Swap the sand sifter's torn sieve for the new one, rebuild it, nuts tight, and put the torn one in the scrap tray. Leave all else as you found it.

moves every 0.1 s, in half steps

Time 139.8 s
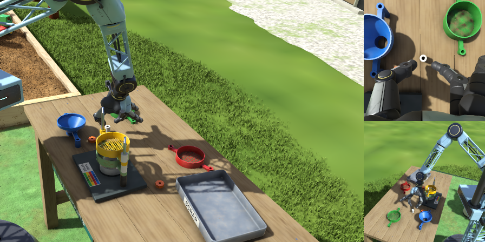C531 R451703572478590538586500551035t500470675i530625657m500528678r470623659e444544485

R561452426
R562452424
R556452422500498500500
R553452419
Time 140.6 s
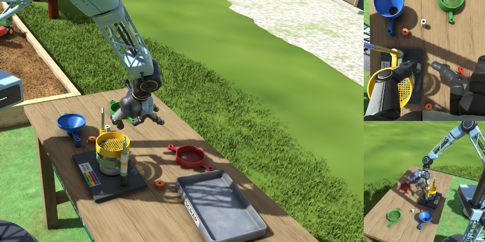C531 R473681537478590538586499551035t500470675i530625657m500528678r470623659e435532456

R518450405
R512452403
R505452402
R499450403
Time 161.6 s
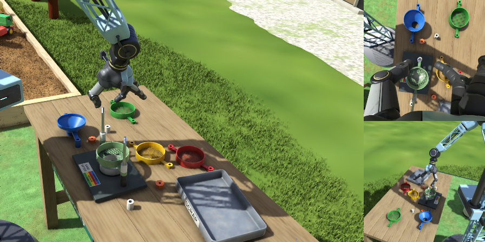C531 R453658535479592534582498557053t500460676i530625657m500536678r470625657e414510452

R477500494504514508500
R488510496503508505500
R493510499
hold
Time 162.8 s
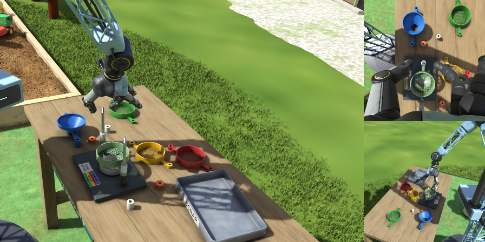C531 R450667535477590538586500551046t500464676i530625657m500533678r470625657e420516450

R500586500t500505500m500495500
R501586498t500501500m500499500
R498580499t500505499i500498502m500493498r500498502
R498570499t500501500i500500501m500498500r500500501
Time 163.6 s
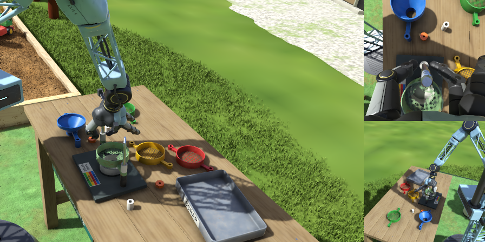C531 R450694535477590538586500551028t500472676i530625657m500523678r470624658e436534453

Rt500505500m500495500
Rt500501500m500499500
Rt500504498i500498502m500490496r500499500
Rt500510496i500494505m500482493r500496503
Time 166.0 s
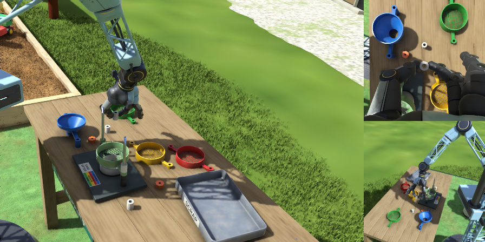C531 R457689562476590538586501551016t500479675i530594676m500518678r470595676e440536472

R509600525
R505596514
R501582506
R502556501
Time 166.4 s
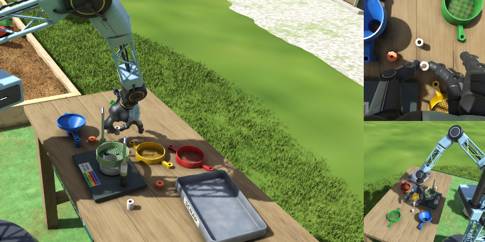C531 R459709566477590538586501551016t500479675i530594676m500518678r470595677e449552479

R500532500
R500518500
R498512499
R500508497
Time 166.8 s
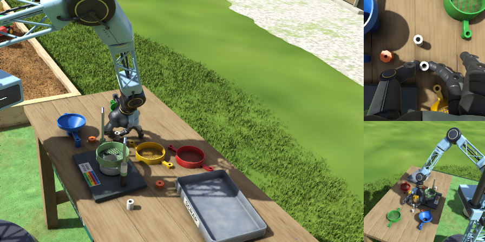C531 R459714566478590538586500551016t500479675i530594676m500518678r470596676e451556480

hold
hold
hold
Rt500507498m500489496r500499500
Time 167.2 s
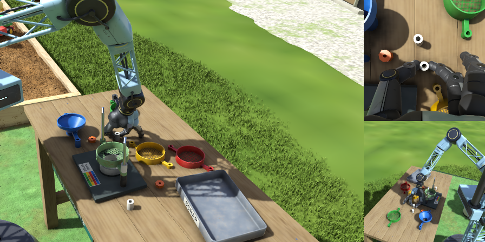C531 R459715566479590538586498551016t500479675i530594676m500518678r470596676e451556480

Rt500501500m500499500r500499500
R498502499t500499500m500501500r500500501
Rr500500501
Rt500499500m500500499
R500500500t500499500i500502499m500501500r500502499
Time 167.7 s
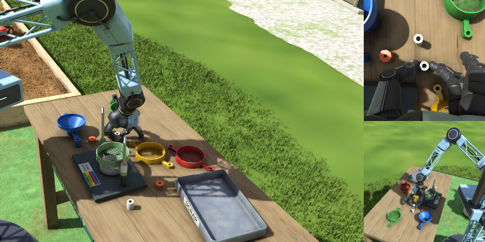C531 R459715566479590538586499551020t500477676i530594676m500520678r470597676e451556480

Rt500495500i500504498m500505500
Rt500492500i500517491m500508500r500511494
Rt500494500i500520489r500521486
Rt500497500i500517490m500503500r500522485
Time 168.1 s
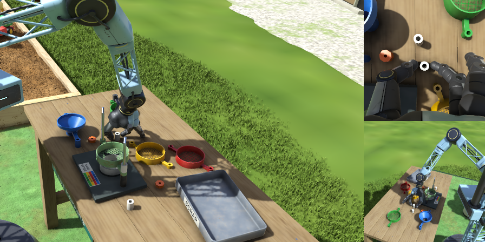C531 R459715566478590538586500551032t500471676i530608669m500526678r470607671e451556480

R500496500i500514490r500514490
R500480500i500511492r500509492
R498458499
R498430499i500505496r500504496
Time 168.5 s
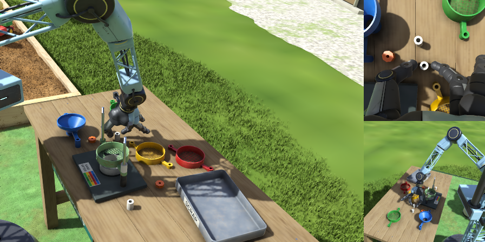C531 R459710566478590538586500551033t500470676i530622659m500527678r470620661e449552479

R500410497r500503497
R502398494r500503497
R503396487500498500500r500503497
R505400471r500503497
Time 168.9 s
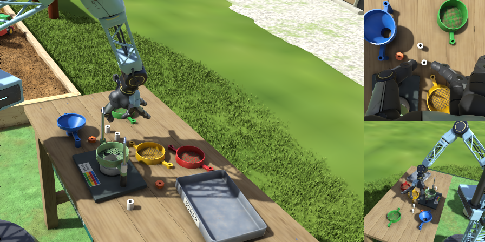C531 R459690564478590538586500551033t500470676i530625657m500527678r470618663e440536474

R509408456r500503497
R514422437r500503497
R518434422r500503497
R520450409r500505496
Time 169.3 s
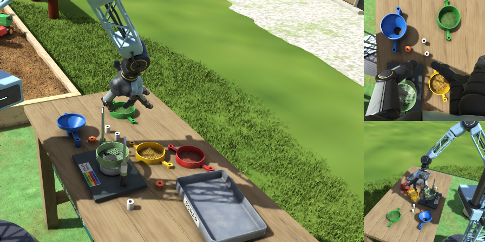C531 R462672552479590538586499551033t500470676i530625657m500527678r470616664e430524463

R521466402
R522476398
R522482398r500505496
R522484398r500504496e476496433
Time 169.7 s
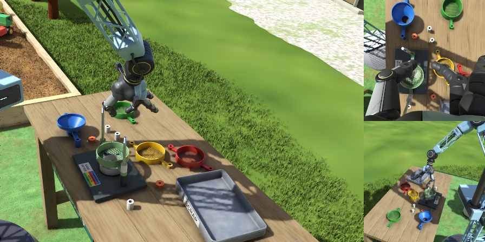C531 R466666531478590538586499551033t500470676i530625657m500527678r470621660e424520448

R523484399
R524482397r500504496
R523482399r500503497
R521484402
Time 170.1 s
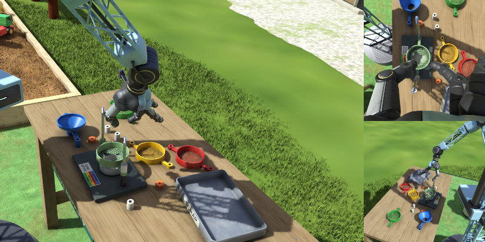C531 R471662509478590538586499551033t500470676i530625657m500527678r470621660e418519436

R519486408
R515488428r500503497
R510492452
R506496477r500503497
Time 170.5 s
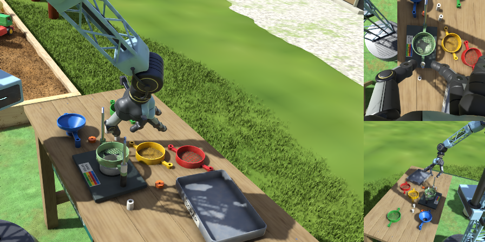C531 R475659493478590538586499551033t500470676i530625657m500527678r470619662e414519428

Rr500503497
R500500500r500503497
Rr500503497
Rr500503497
hold
Rr500505496
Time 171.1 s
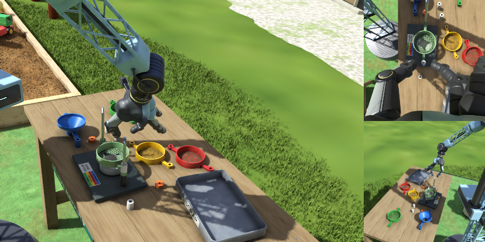C531 R475659492478590538586500551033t500470676i530625657m500527678r470616665e413519428

hold
R500502500
R500518500r500505496
R499540502r500505496
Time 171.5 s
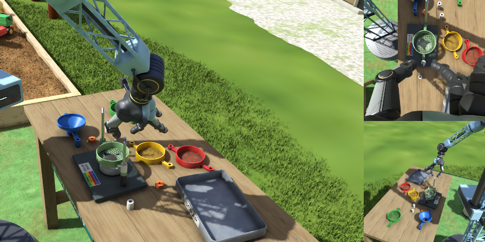C531 R475661492478590538586500551033t500470676i530625657m500527678r470621660e414520428

R497564500
R498580499
R498586499
R500586500
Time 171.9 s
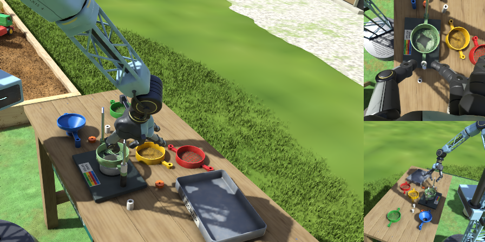C531 R475677492477590538586500551033t500470676i530625657m500527678r470625657e423529426

R500580500
R500570500t500502500m500499500
R500550500t500505500m500495500
R498532499t500509500m500492500
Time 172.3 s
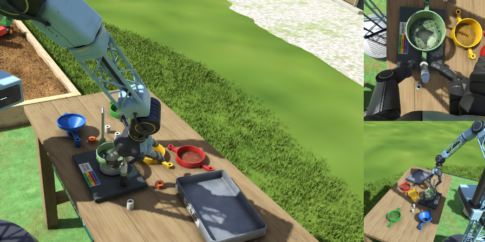C531 R475692492477590538586500551031t500472676i530625657m500526678r470625657e430539426

R498514499t500505500m500496500
Rt500505500m500495500
Rt500501500m500499500
Rt500506498i500498501m500491497r500497502
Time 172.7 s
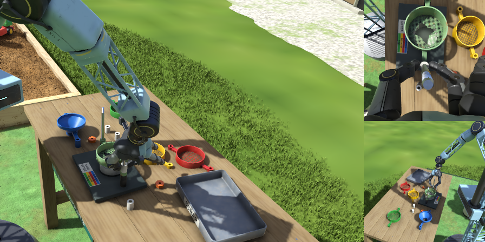C531 R475694492478590538586500551020t500477676i530625657m500520678r470625657e431540426

Rt500510496i500494505m500484494r500493506
Rt500508497i500492507m500489496r500493506
R500496500t500508497i500492506m500489496r500492506
R501476498i500492506r500492506
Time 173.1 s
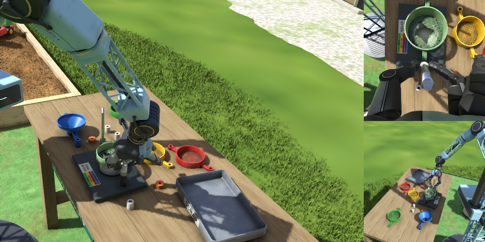C531 R475694492478590538586500551017t500479675i530618663m500518677r470618663e431540426

R501452498t500508497i500492506m500488496r500492506
R500428500t500509497i500492505m500487495r500492505
R500412497t500511496i500492505m500485494r500492505
R501404498t500512496i500492505m500483494r500492505
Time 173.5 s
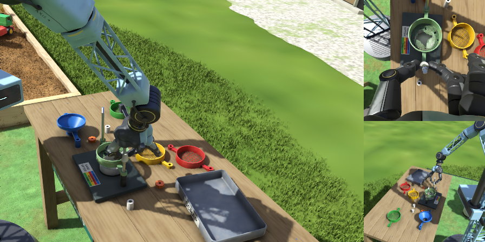C531 R475680492478590538586499551016t500479675i530607670m500518677r470607670e424530427

R501400498t500514495i500492505m500481492r500492505
R501402498i500493504r500492504
R502406497i500496502m500481492
R506434489
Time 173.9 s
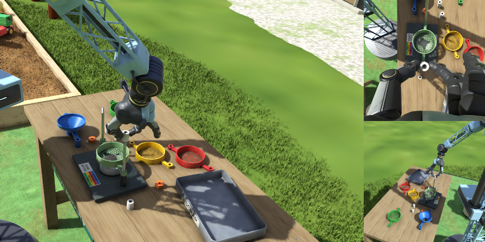C531 R475662492478590537586499551015t500479675i530600674m500518677r470599674e413518429

R510470477i500498500r500496501
R518522461
R525564448i500497501
R530586442i500497501
